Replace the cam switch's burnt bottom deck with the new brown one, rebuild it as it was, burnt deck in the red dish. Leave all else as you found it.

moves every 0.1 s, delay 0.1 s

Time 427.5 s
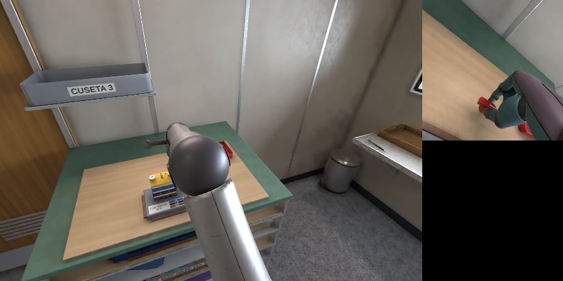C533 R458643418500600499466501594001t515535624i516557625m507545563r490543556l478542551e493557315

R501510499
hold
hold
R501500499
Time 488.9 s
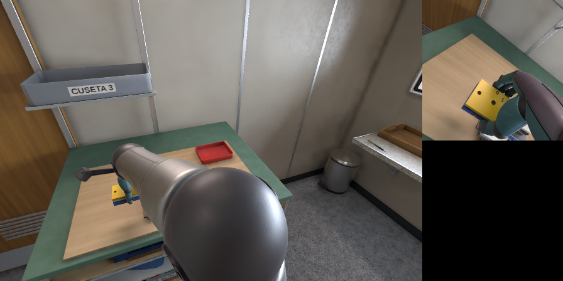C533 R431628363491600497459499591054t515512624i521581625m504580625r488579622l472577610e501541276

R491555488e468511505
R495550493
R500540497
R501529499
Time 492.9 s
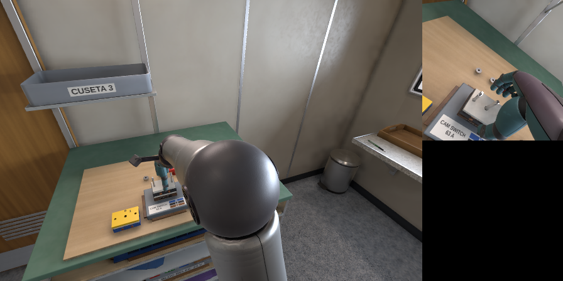C533 R454634385492600497459499591070t515504624i521589625m504590625r488590622l472592608e503542290

R502513500
R501506499
R501501499
hold
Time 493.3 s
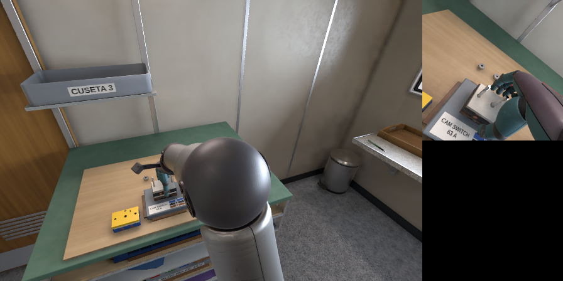C533 R454639385492600497460499591070t515504624i521589625m504590625r488590622l472592608e502543292

hold
Rt500507500i500494500m500494500r500494500l500495501
Rt500513500i500488500m500488500r500488500l500488501
Ri500488500m500488500r500488500l500488500
Rt500501500i499500500m500501500r500495500l500496500
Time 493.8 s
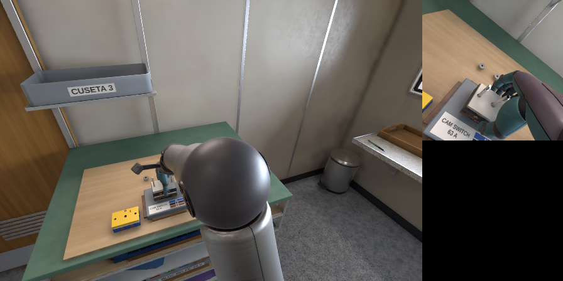C533 R454640385492600497460499591056t515511624i521582625m504582626r488582622l473583610e502543292

Rt500504500i499500500m500503500
Rt501510499i500498500m500502499l500502500
Rt501512499i500495500m500498499r500498500
Rt501514498i500492499m500495499l500499500
Rt500513499l500497500
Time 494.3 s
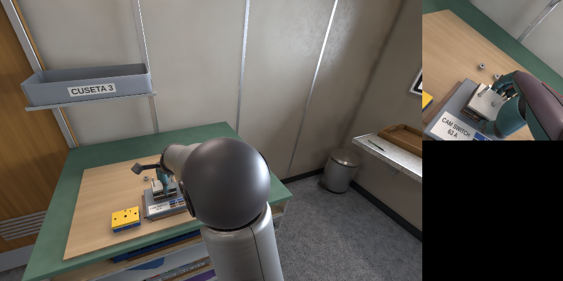C533 R454640385492600497459499591055t515512624i521582626m504582625r487580622l472581609e502543292

Rt500514499i500492499m500496500
Rr500497499
hold
Rm500498500
R501496500
R501490500
R501481500
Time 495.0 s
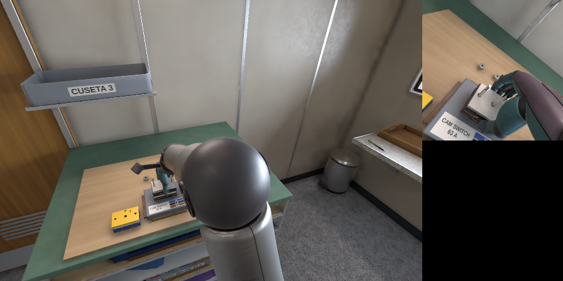C533 R454639385492600497459500591054t515512625i521581625m504581625r487579621l472578609e502543292

R501471499
R501465499
R501461500
R502462500
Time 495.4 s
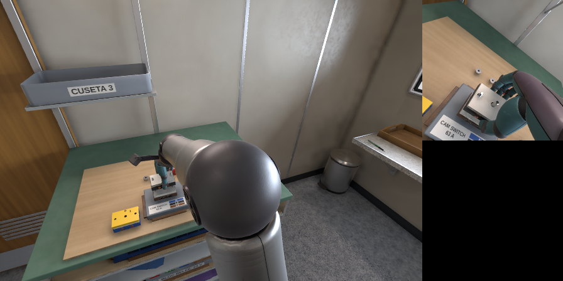C533 R454630385491600497460499591054t515512625i521581625m504581625r487579621l472578609e503542289

R502466500
R502474499
R501485499
hold
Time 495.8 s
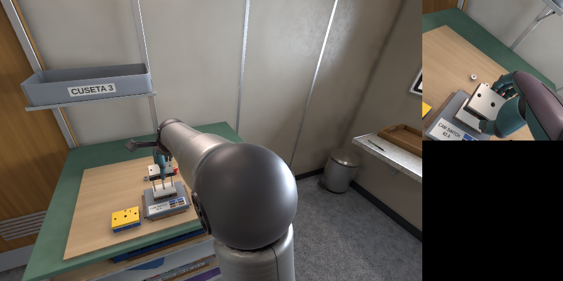C533 R454620385491600497460499591054t515512625i521581625m504581625r487579621l472578609e506541286

hold
hold
R488499499e490503500
R474498498
R457497497
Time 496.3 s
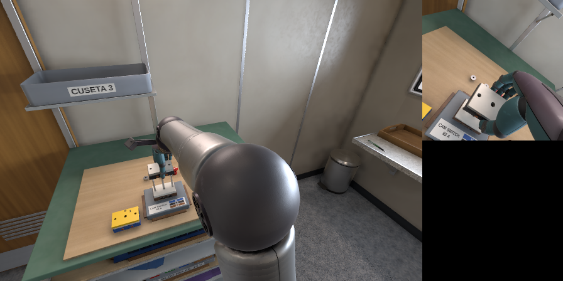C533 R453619385491600497460499591054t515512625i521581625m504581625r487579621l472578609e505541285

R448497497
R443503496500499501500
R442512496
R449527496
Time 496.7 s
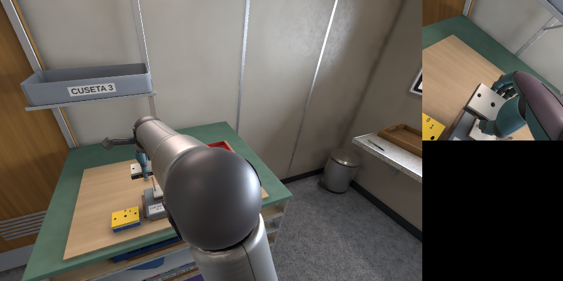C533 R437618384492600497459500591054t515512625i521581625m504581625r487579621l472578609e497543287

R458540497
R470551498
R478556498
R487555499
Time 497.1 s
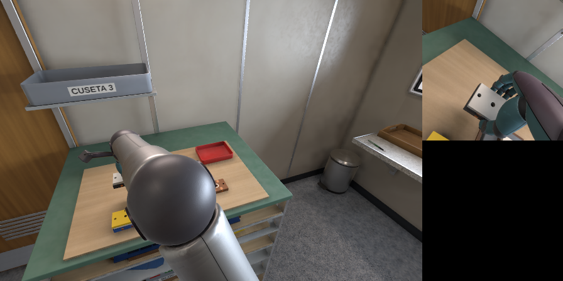C533 R421630383491600497459500591054t515512625i521581625m504581625r487579621l472578609e486549291

R494549499
R499538500
R502528499
R501515499
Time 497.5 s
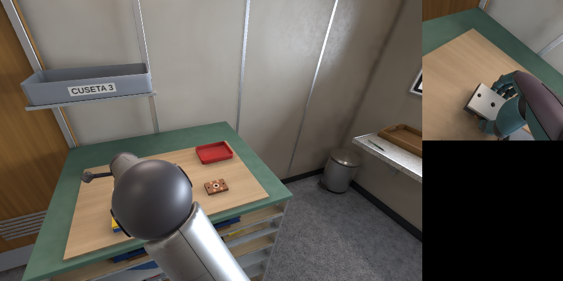C533 R418648383491600497459500591054t515512625i521581625m504581625r487579621l472578609e479554296

R501507499
hold
hold
Rt500511499i500495500r500499500
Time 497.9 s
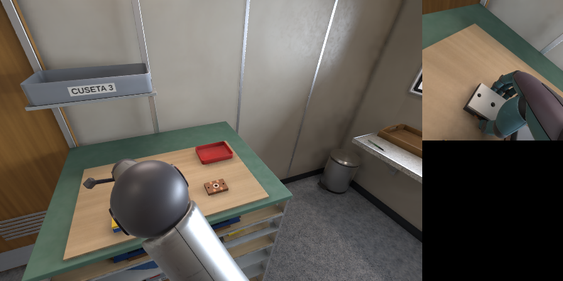C533 R417652383491600497459499591054t515512625i521581625m504580625r487579621l472578609e478556297

Rt500504500i500498500m500499500
Rt500499500i500501500m500501500r500501500l500501500
Rt500497500i500503500m500503500r500503500l500504500
Rt500495500i500505500m500506500r500505500l500505500
Rt500492500i500508500m500510501r500510500l500512499
Rt500494500i500505500m500511501r500508500
Rm500511501
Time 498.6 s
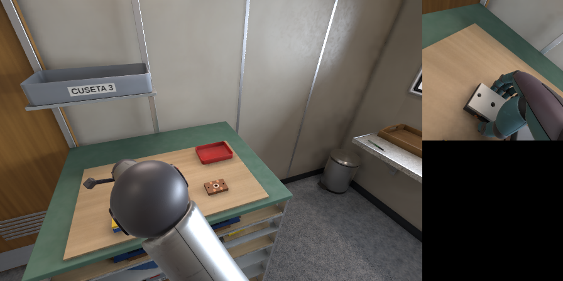C533 R417652383491600497459499591063t515507625i521587625m504583625r487585621l472585609e478556297

Rt500500499m500510500
Rt500501500
R501498500
R502486499
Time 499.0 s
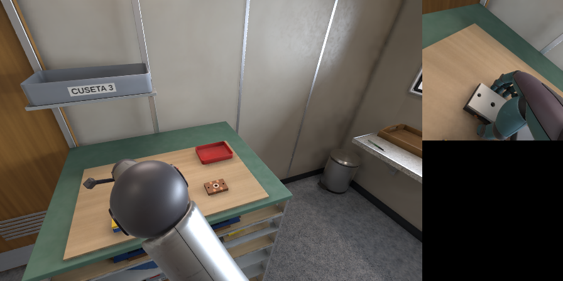C533 R417652383491600497459499591072t515504624i521589625m504592625r487590621l472592608e478556297

R504472497
R516460489m500497501
R531458481500501499500m500495500
R549466485m500495500
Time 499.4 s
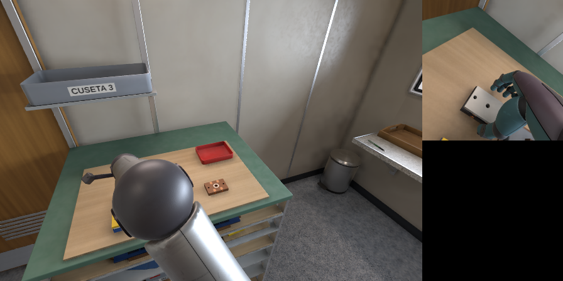C533 R419645382491600497459499591073t515505625i521589625m504595625r487590621l472592608e481553294

R560478496m500497500
R566491509
R566497516500500500500
R558500516
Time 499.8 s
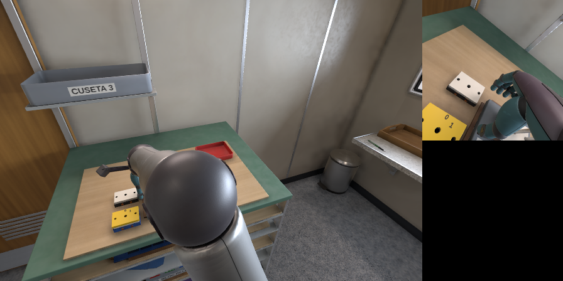C533 R436636380492600497460499592070t515504625i521589625m504590625r487590621l472592608e494545289

R546500513
R528500507
R514500503
hold
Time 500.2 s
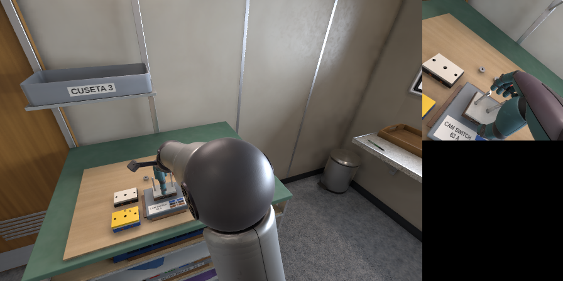C533 R453637385492600497460499592070t515504625i521589625m504590625r487590621l472592608e503543291

hold
hold
R501509500
R501518499
